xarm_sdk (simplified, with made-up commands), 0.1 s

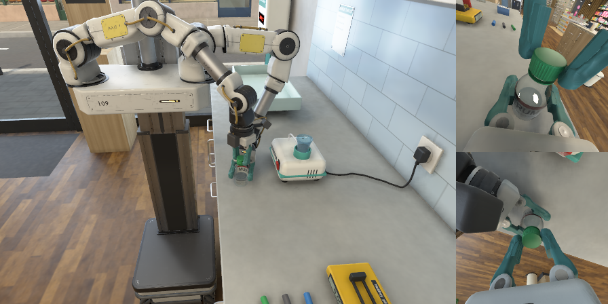R 262 300 1003, 0 0 -100, 78 62 0, 28. L 268 299 939, 93 -26 -26, -27 -96 1, 46. Camera 950 210 1496, -82 6 -56, 8 100 -1
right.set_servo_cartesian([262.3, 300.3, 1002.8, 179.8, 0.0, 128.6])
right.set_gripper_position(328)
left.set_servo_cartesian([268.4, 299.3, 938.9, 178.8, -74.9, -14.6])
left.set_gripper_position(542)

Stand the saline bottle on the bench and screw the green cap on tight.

right.set_servo_cartesian([261.4, 300.1, 1002.1, 179.9, 0.0, 126.6])
right.set_gripper_position(211)
left.set_servo_cartesian([269.1, 299.3, 939.3, 179.2, -74.7, -14.2])
left.set_gripper_position(437)
